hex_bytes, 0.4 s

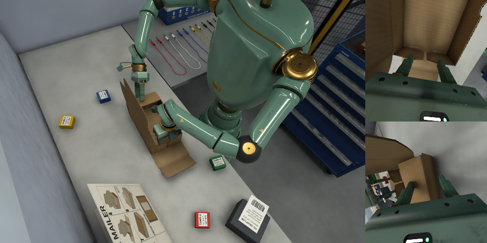R -122 865 678, 4 75 -66, -40 62 68, 64. L 18 863 457, 0 100 1, 88 0 48, 60. Base. Camera 945, 8 84 54, 100 -10 0

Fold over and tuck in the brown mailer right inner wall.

7CD7388B063294675475A800800800800800800729800800800
